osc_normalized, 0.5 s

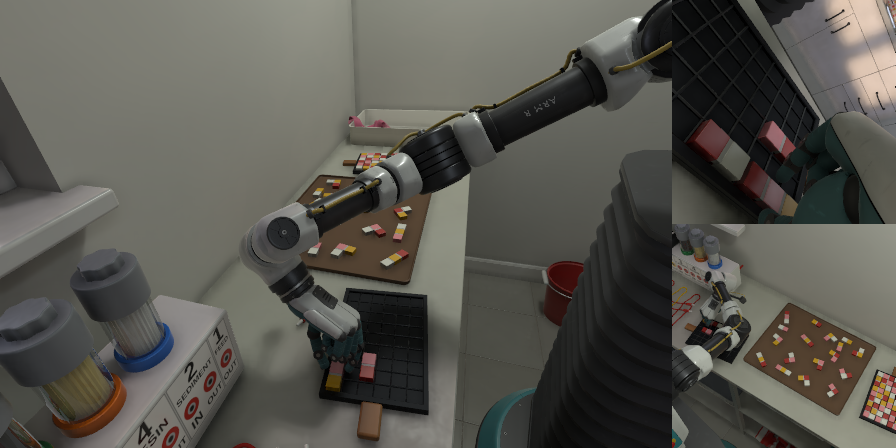R 360 -527 28, 31 11 -95, -28 96 2, 14, tips 16 27 124, 15 67 125, 7 44 65, -10 42 57, -22 41 51. Base. Camera 669 -324 526, -73 -43 -53, -47 88 -7

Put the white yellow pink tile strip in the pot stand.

[-0.012, 0.027, 0.112, -0.002, 0.010, 0.000, 0.67, -0.005, -0.015, 0.000, 0.000, 0.010, 0.000, -0.006, -0.004, 0.031, 0.001, -0.008, 0.035, -0.001, -0.009, 0.030, 0.000, 0.000, 0.000]
